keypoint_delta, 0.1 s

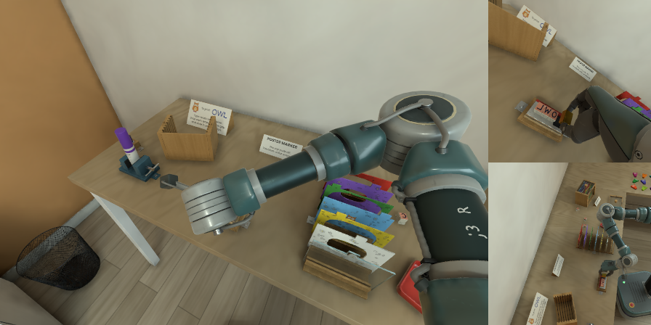R -29 465 309, -3 99 11, 44 -8 90, 12, tips 16 29 124, 16 67 125, 6 45 63, -10 43 56, -22 42 51. Base. Camera 1337, 0 70 71, 100 0 0

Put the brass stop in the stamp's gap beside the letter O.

R497504501510500510500501489t502515496i502484495m500500500r500500500l501500501 B500500500
